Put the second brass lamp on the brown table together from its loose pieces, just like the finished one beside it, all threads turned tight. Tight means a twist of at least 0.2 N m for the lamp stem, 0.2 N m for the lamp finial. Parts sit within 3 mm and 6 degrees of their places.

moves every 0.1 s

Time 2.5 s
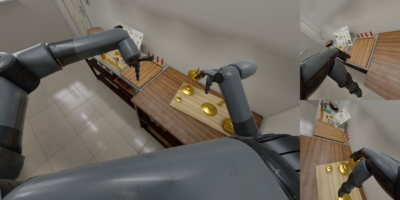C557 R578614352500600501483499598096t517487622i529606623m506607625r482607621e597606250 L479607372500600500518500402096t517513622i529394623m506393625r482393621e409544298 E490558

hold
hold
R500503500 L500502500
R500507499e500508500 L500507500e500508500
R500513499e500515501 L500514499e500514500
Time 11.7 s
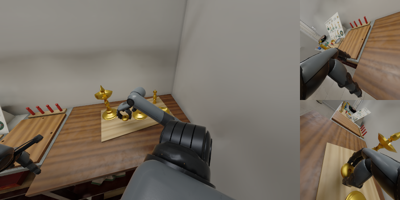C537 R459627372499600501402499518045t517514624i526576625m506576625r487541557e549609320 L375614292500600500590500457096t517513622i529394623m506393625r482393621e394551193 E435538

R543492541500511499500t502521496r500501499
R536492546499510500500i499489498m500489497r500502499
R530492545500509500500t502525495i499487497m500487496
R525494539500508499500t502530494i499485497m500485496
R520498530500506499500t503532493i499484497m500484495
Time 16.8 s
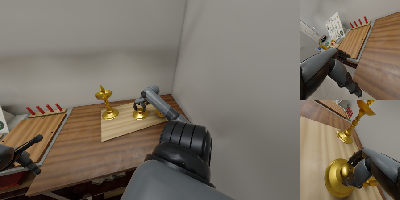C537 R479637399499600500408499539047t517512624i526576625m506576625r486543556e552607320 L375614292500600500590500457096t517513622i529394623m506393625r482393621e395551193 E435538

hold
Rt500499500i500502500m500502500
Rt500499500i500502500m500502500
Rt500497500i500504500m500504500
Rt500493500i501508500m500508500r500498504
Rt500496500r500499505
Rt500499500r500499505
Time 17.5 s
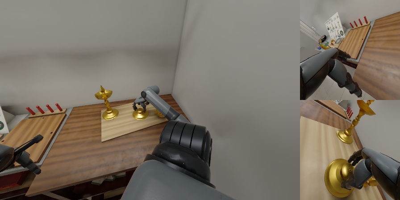C537 R479638399499600500408500539063t517506624i527585625m506585624r487542560e552606320 L375614292500600500590500457096t517513622i529394623m506393625r482393621e395551193 E435538

Rm500502500r500499506
R501499499
Rt500501500r500499504
R500494500
R500486500500501500500
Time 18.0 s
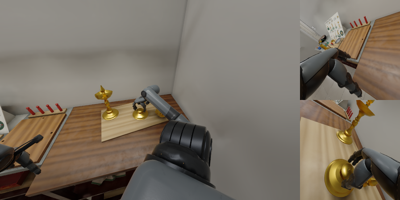C537 R479636399499600500408500539062t517507624i527585625m506586624r487540566e552606320 L375614292500600500590500457096t517513622i529394623m506393625r482393621e395551193 E435538

R500475501500502500500r500500501
R502464502500502500500t500501500i500499500m500499500
R511460512500505500500t500505500i500495500m500495500
R522462526500508500500
R531470537500509500500t500505500i500495500m500495500
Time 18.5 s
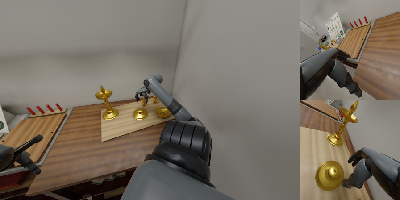C537 R486617407499600500412499548054t517511624i527581625m506582624r487540567e553601326 L375614292500600500590500457096t517513622i529394623m506393625r482393621e395551193 E435538

R536477542500510500500t500504500i500496500m500496500
R537481543500510500500t500499500i500499500m500499500
R535482542501510500500t500509499i500495499m500495499r500500499
R532483538501510500500t500502500i500499500m500499500r500499500
R529485533501509500500t500508500i500496500m500496500r500500499
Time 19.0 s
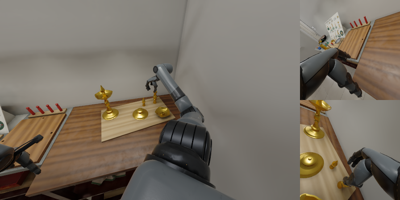C537 R505607429499600500422499563043t517517623i526577624m506577624r487540567e551591335 L375614292500600500590500457096t517513622i529394623m506393625r482393621e395551193 E435538

R524491527501507499500t500498500i500502500m500501500r500500501
R518498521501506499500m500501500
R511505513i500502500
R504510505501502500500
R500509500
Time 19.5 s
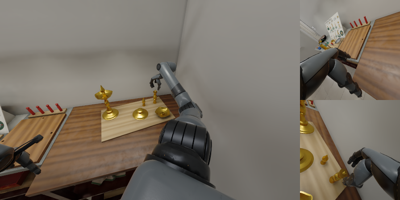C537 R511608436499600501427499569046t517516623i526578624m506578624r487540567e550587339 L375614292500600500590500457096t517513622i529394623m506393625r482393621e395551193 E435538

hold
Rr500500499
hold
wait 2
R500505500
R500511500
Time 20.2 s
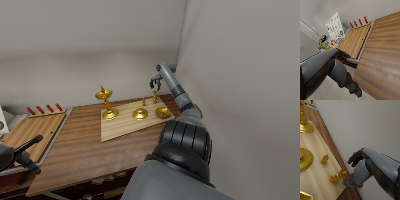C537 R511610436499600501427499569046t517515623i526578624m506578624r487540566e550588338 L375614292500600500590500457096t517513622i529394623m506393625r482393621e395551193 E435538

R500516500
R500518500t500503500i500498500m500498500
R500517499t500508500i499492500m500492500
R500512499t500512500i499489500m500489500
R500505500t500511500i499489500m500489500
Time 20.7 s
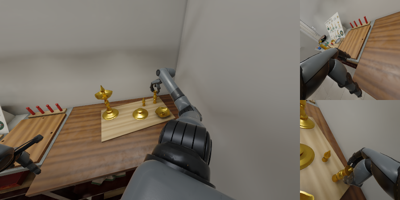C537 R511618436499600501427499569032t517522623i526571625m506571624r487540566e549591337 L375614292500600500590500457096t517513622i529394623m506393625r482393621e395551193 E435538

Rt500501500i500500499m500500499
R500501500499500499500t502514496i500495498m500495497r500500498
Rt503528490i499488496m500489495r500500497
R500500500t504534487i499484496m500485494r500500497
Rt503531488m500485494r500500497
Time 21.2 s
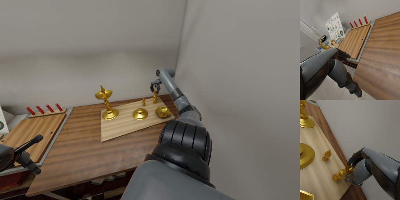C537 R511619436500600500427500569027t517526623i526570624m506570624r487540564e549590337 L375614292500600500590500457096t517513622i529394623m506393625r482393621e394551193 E435538

Rt504532488i498481495m500482494r500500497
R499499500r500500497
Rr500500497
Rt503527491i499485496m500486495
Rt503523493i499487497m500488496r500501497
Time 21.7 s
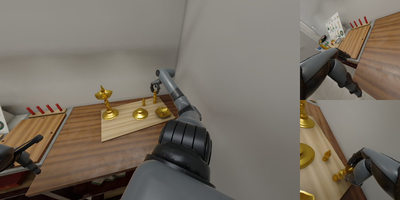C537 R511618436500600500427500569027t516526623i526569624m506569624r487540559e549590337 L375614292500600500590500457096t517513622i529394623m506393625r482393621e394551193 E435538

hold
hold
R500491500i499488497r500501499
R500481500500498500500
R499465500501496501500t503526491i499487496m500487495r500501499
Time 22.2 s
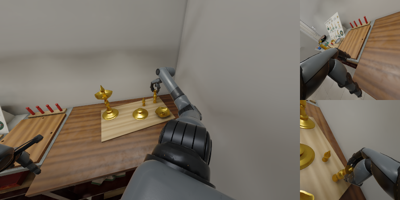C537 R511616436500600500427500568028t517525623i526569625m506569624r487542557e549589337 L375614292500600500590500457096t517513622i529394623m506393625r482393621e395551192 E435538

R498451497501494501500t504530489i499485495m500486494
R491445488501489500500t504533488i499483495m500484494
R483451477500484500500t504534486i499482494m500483493
R472470464500480500500
R463490455500477500500
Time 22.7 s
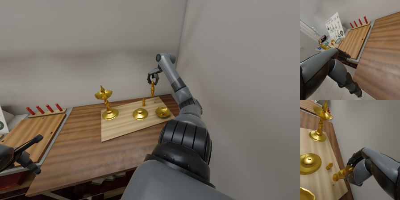C537 R504593427499600501413499548027t516525623i526569624m506568624r486542556e550583341 L375614292500600500590500457096t517513622i529394623m506393625r482393621e394551193 E435538

R461501452499476500500
R462502453499477501500
R466502457499479501500e500509495
R470503462499481501500
R477505470499484500500
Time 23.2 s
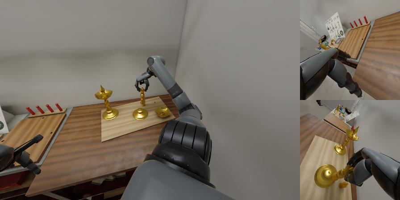C537 R485595404499600501400499510026t516526623i526569624m506568624r486542556e550589338 L375614292500600500590500457096t517513622i529394623m506393625r482393621e395551193 E435538

R482508478500488500500
R490511488499492501500
R497511496499496501500
R500506499
hold
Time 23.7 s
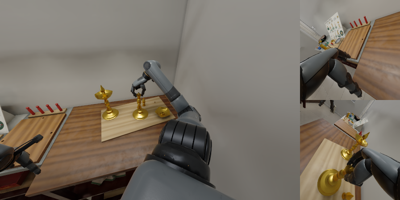C537 R480601398499600500400499497026t516526623i526569624m506568624r486542556e549591336 L375614292500600500590500457096t517513622i529394623m506393625r482393621e395551193 E435538

hold
hold
hold
hold
R501497498
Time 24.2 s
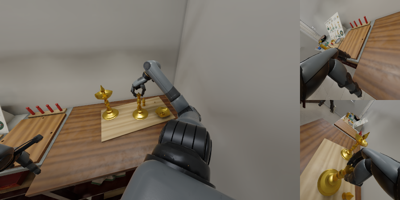C537 R480601399499600500400499497026t516526623i526569624m506568624r486542556e549592336 L375614292500600500590500457096t517513622i529394623m506393625r482393621e395551193 E435538

hold
hold
hold
R500498499
hold
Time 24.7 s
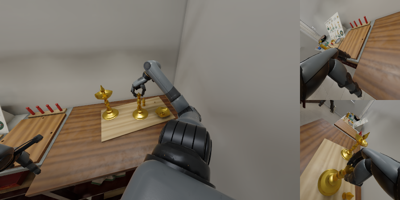C537 R480601398499600500400499497026t516526623i526569624m506568624r486542556e549592336 L375614292500600500590500457096t517513622i529394623m506393625r482393621e395551193 E435538

R500499499501500498500
R500501499502500497500
R500502499
R500502499500500499500
R500502499
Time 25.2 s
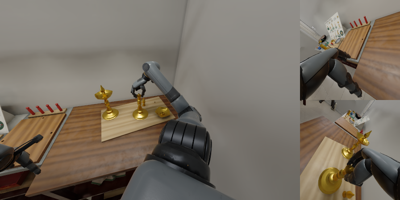C537 R480603398502600501400502497026t516526623i526569624m506568624r486542556e549592336 L375614292500600500590500457096t517513622i529394623m506393625r482393621e395551193 E435538

R500502499
R500503498
R500502498
R500502499
R500497499
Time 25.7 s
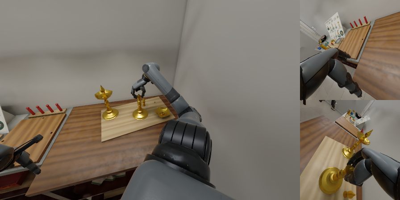C537 R480604398502600501400502497026t516526623i525568624m506568624r486542556e549592336 L375614292500600500590500457096t517513622i529394623m506393625r482393621e394551193 E435538

hold
Rt506534487
hold
hold
hold
